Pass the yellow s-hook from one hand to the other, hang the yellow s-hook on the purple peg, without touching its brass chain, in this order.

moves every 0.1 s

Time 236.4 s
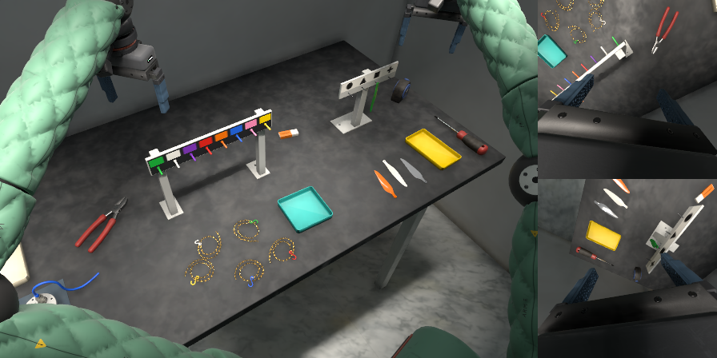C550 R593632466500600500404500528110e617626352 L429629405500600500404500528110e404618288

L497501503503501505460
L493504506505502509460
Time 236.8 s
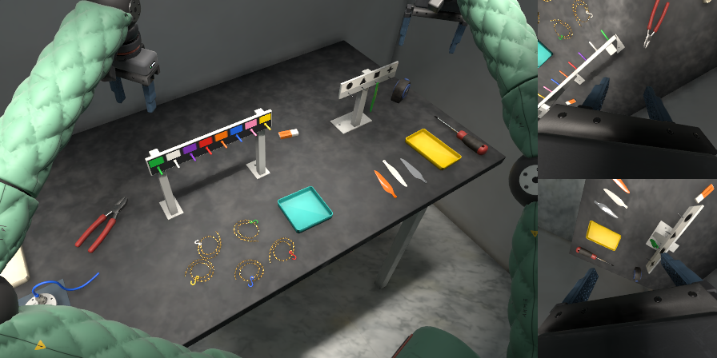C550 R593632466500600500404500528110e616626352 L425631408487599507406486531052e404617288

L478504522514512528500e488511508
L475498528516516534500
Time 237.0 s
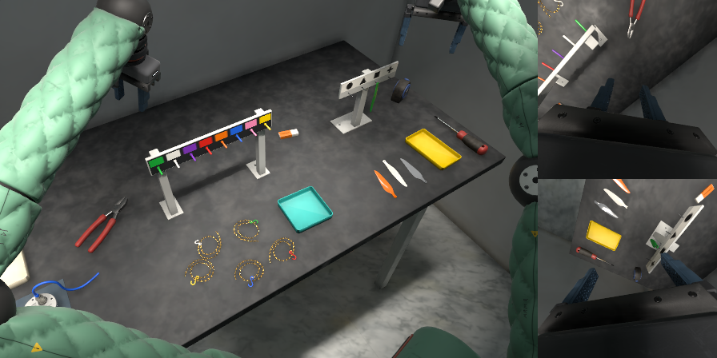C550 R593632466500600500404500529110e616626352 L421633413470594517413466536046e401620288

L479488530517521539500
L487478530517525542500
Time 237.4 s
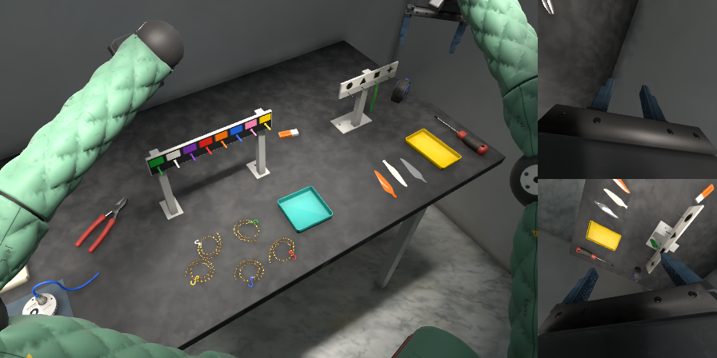C550 R594632466500600500404500529110e617626351 L415626425437559550462420546046e399622285

L518466523510530544500
L531463519508531546500
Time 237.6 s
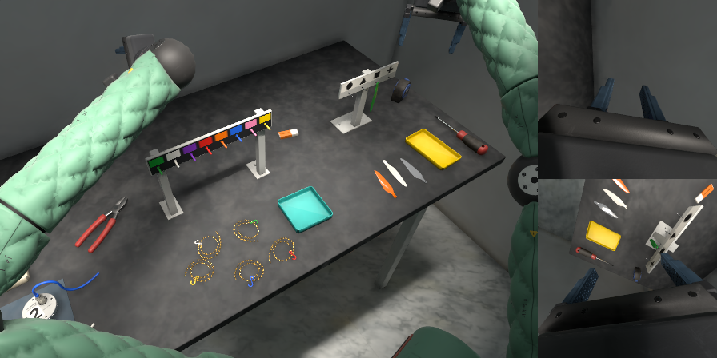C550 R593632466500600500404500528110e616627352 L417620431434535567498411545046e397625284

L544465512506530548500
L555469507504531550500
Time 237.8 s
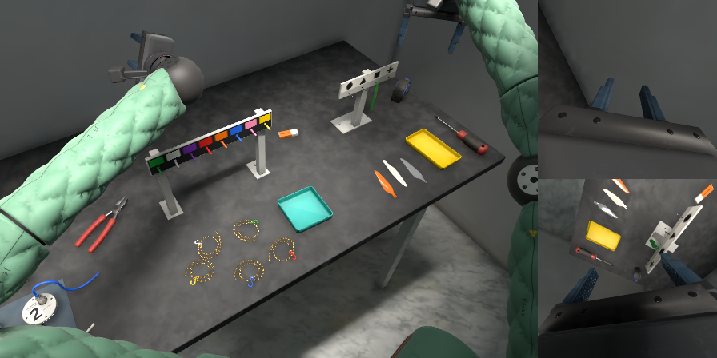C550 R593632466500600500404500528110e616626352 L426612434442511581537415538046e396626281

L562478500503530550500
L568486494503529551500
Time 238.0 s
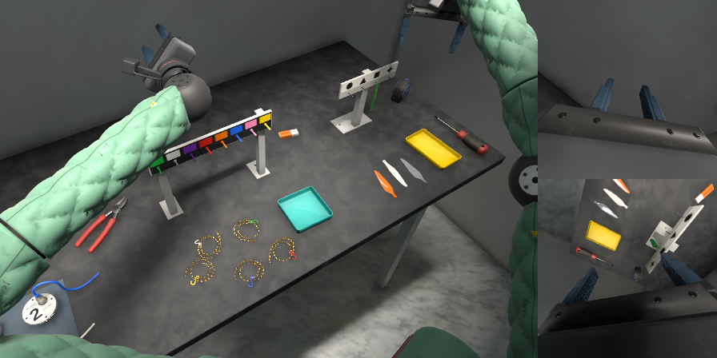C550 R593632466500600500404500529110e616626352 L438608435460493591570434526046e395627277

L573496487503529553500
R502499498 L574505479502528553500
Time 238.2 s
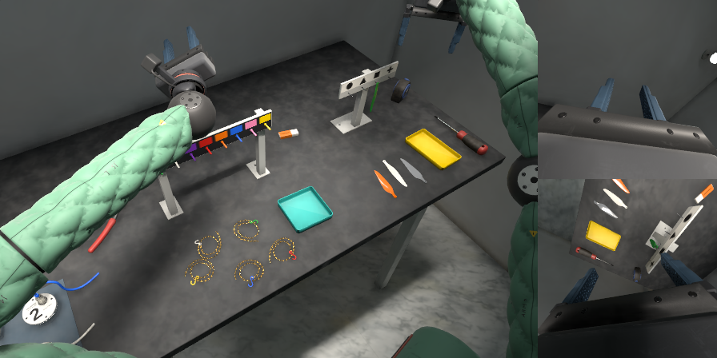C550 R593632466500600500404500528110e616627352 L453607433484481597593465509046e394628274

L572516472502526553500
L570525466503526554500
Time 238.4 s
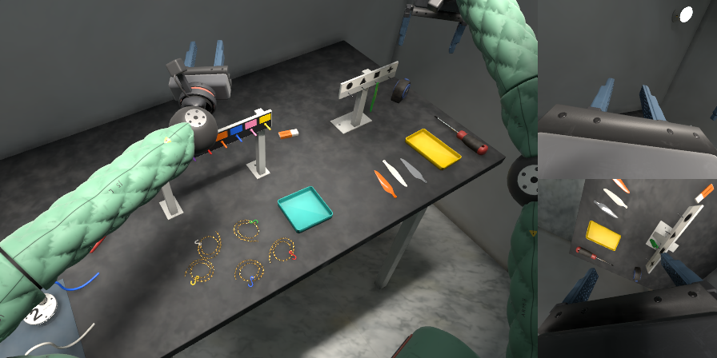C550 R593632466500600500404500528110e616627352 L468610428509479597600502491046e395628268

L561534463504525553500
L554543459505525553500
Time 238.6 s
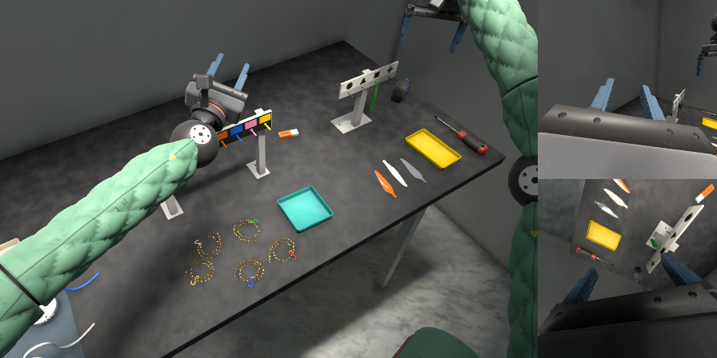C550 R593632466500600500404500529110e616627352 L481617421532485593589538475046e396628263

L544549455505524552500
L536555451506525552500
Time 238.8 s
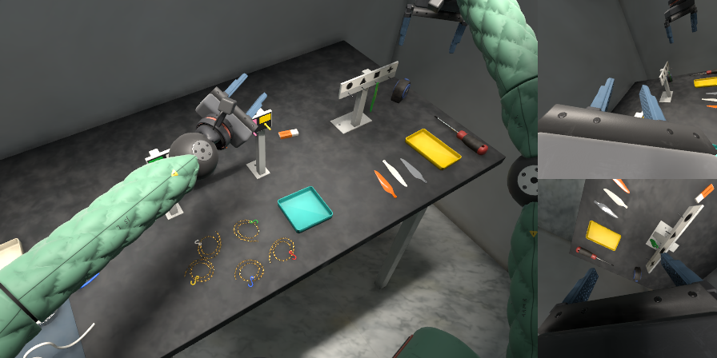C550 R593632466500600500404500528110e616627352 L490627413551498586564568464046e396629258

L526559449506526552500
L514563448506527552500
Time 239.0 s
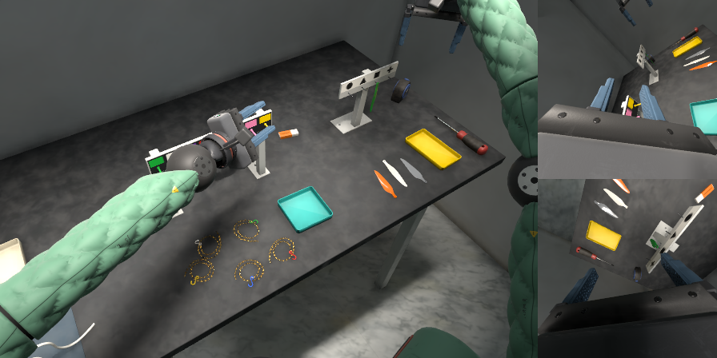C550 R593632466500600500404500529110e616627352 L496639403563515576529587459046e396632253

L502563447506528550500e479528496
L491560447505528548500e464545509
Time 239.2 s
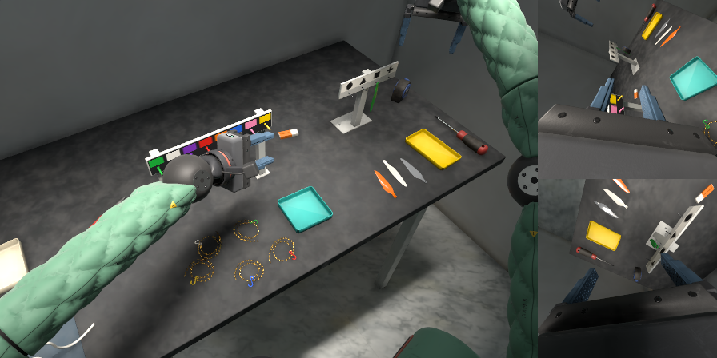C550 R593632466500600500404500528110e616627352 L497652392567536565489592462046e392637250

L480560447504529548500
L469555449502529546500
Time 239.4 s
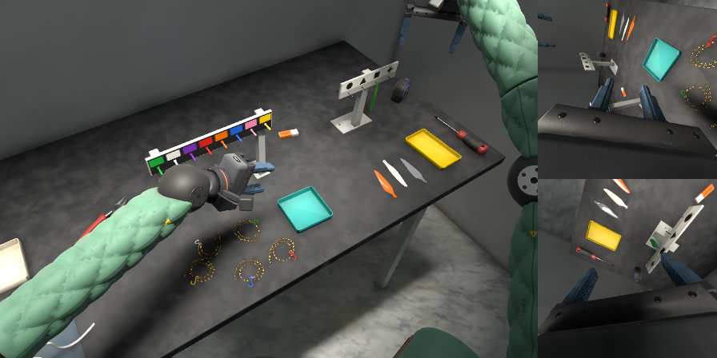C550 R593632466500600500404500528110e616627352 L493665382563556554452583470046e385647251

L462550447500532545500e482530500
L454543446498533543500e488525495
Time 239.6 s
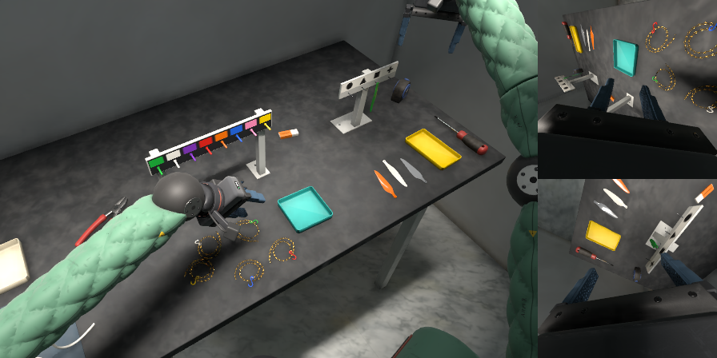C550 R593632466500600500404500528110e616627352 L486676371553575541423562485046e381655250

R501499498 L450535448495532539500e489524497
R500499498 L445529448492532537500e481536509
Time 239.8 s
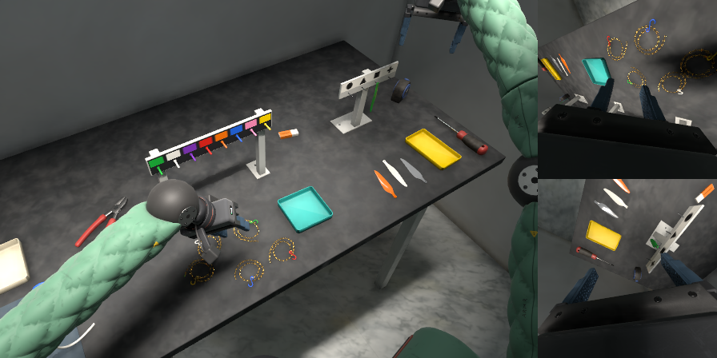C550 R594632466500600500404500529110e616627352 L476684360538588529408539503046e378660248

L446520454490530532500e483532510
L450512459489527527500e491520503
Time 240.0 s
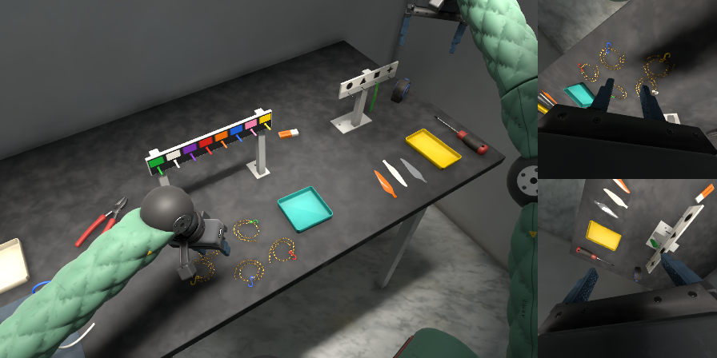C550 R593632466500600500404500529110e616627352 L468688353526595519404522517046e374669249

L461504465490521521500e498508496
L472500474491515515500e499503496
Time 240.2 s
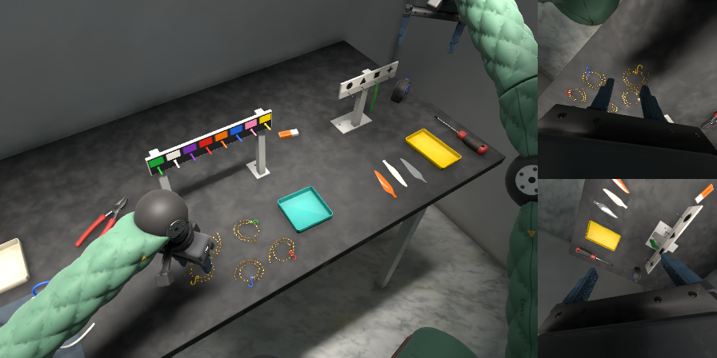C550 R593632466500600500404500528110e616627352 L458690345512599509406508533046e374671247

L481499482493510510500
L490499491496505505500
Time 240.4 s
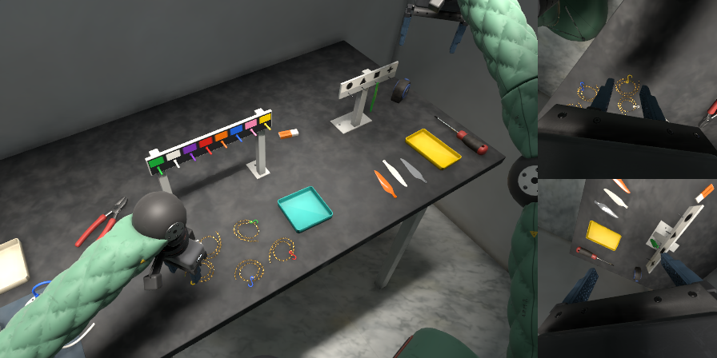C550 R594632466500600500404500529110e616627352 L452691340502600502409501543046e374672246

L496499495498502502500
hold
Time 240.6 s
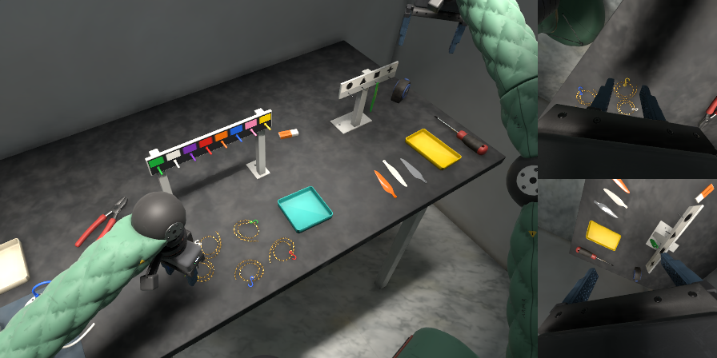C550 R593632466500600500404500528110e616627352 L451691339500600500410500544046e374672246

hold
hold
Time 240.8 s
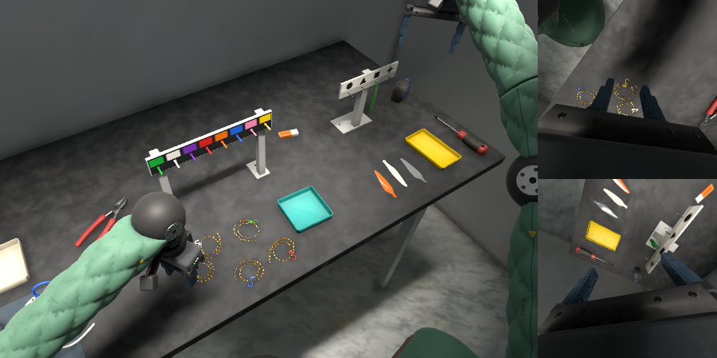C550 R593632466500600500404500528110e616627352 L451691339500600500410500544046e374672246

hold
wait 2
L501497498
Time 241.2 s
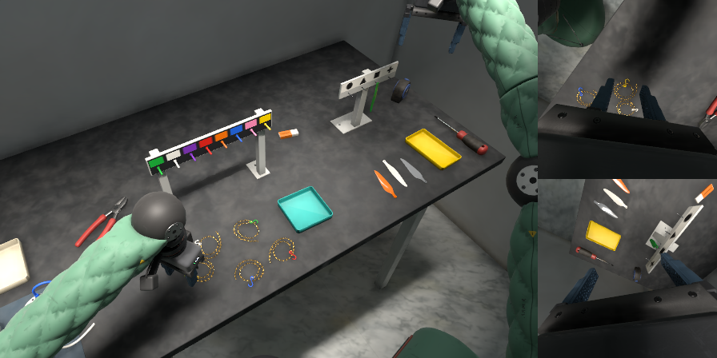C550 R593632466500600500404500528110e616627352 L451691339500600500410500544046e374672246

hold
hold
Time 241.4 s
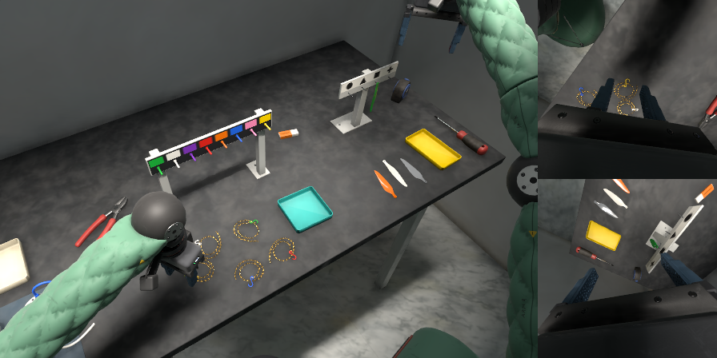C550 R593632466500600500404500529110e616627352 L451690339500600500410500544046e374672246

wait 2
R501504498e495511506 L501503499e499504503
R501512498e495519506 L501511499e499512503
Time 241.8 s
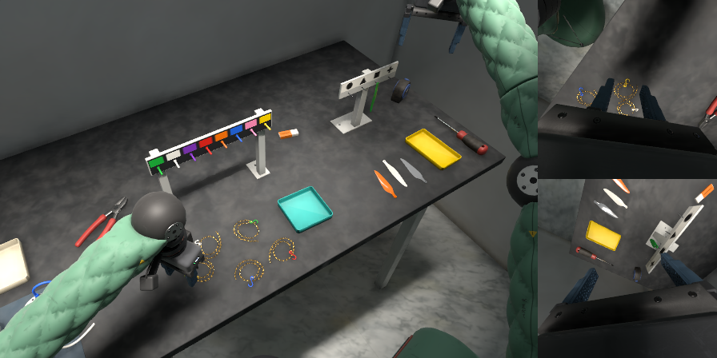C550 R593632466500600500404500528110e616627352 L451690339500600500410500544046e374672246

R501520498e496525505 L501519499e499520504
R500524498e497526504 L500523499e498524504
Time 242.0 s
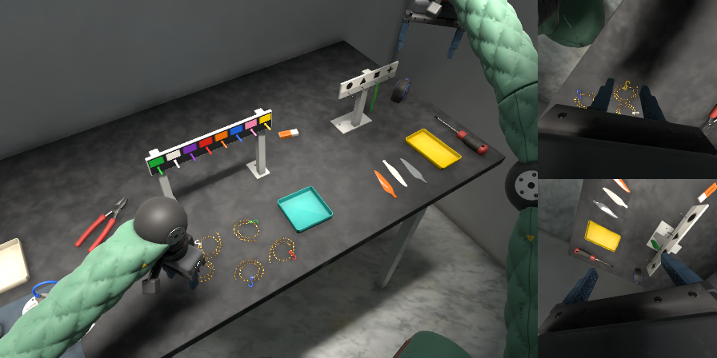C550 R593637466500600500404500528110e617631352 L451695339500600500410500544046e374676246

R500524498e498526504 L500524499e498524503
R501519497e496527505 L501520499e499521503
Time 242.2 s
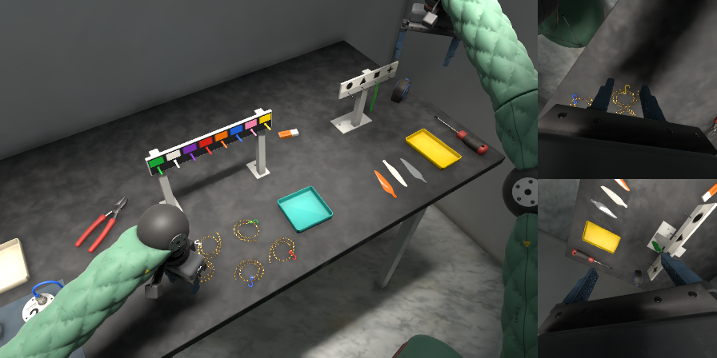C550 R593642466500600500404500529110e617635352 L451700339500600500410500544046e374681246

R501513497e490530509 L501513498e500517503
R501504498
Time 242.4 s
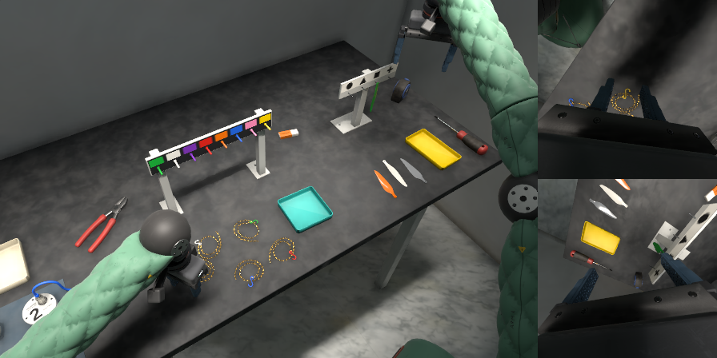C550 R593645466500600500404500529110e617640352 L451703339500600500410500544046e374685246

hold
hold
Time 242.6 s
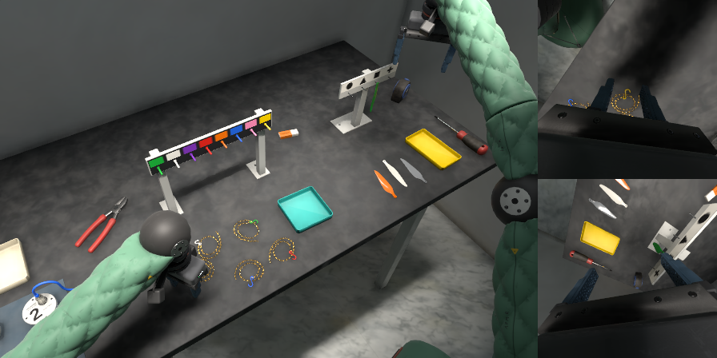C550 R593645466500600500404500528110e616641352 L451704339500600500410500544046e374686246

hold
hold
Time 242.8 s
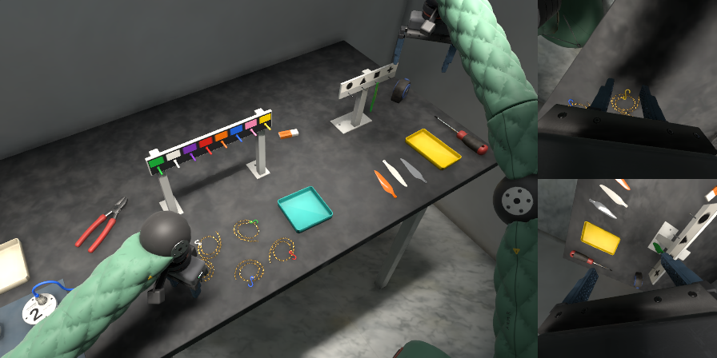C550 R593645466500600500404500529110e616641352 L451704338500600500410500544046e374685246

L501500500500500500472
L501501501
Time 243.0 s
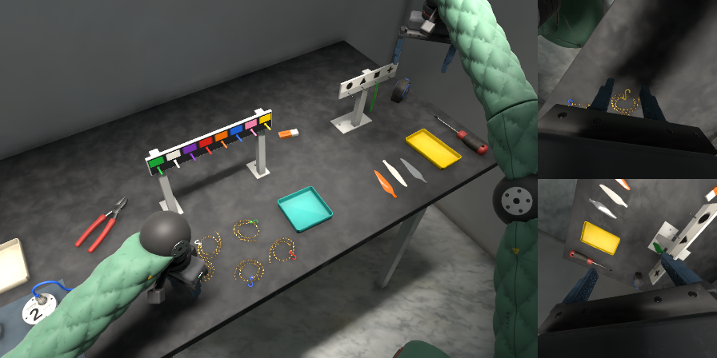C550 R593646466500600500404500528110e616641352 L451704339500600500410500544038e374686246

L501502501
L501503502501499501500
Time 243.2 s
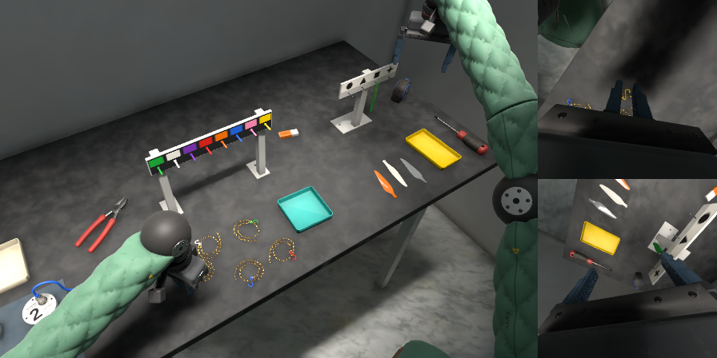C550 R593646466500600500404500528110e616641352 L451705339500600500410500544018e374686247

L501503502501498501500
L501504503500498501500
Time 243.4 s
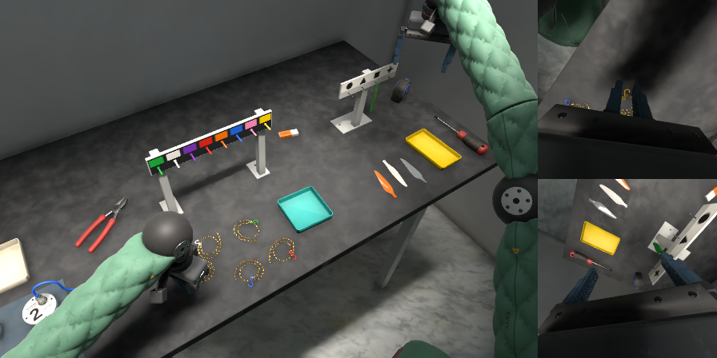C550 R593646466500600500404500528110e616641352 L451706340499600500410499543018e374685247

L501504503500498501500
L501504503
